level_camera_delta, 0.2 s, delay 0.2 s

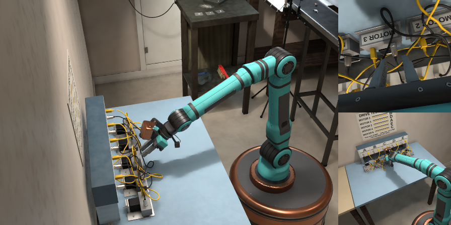R -166 1180 1318, -76 63 -17, 21 -1 -98, 31. Base. Camera 1283, -2 59 81, 100 4 0

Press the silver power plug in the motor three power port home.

R472523494499500499500
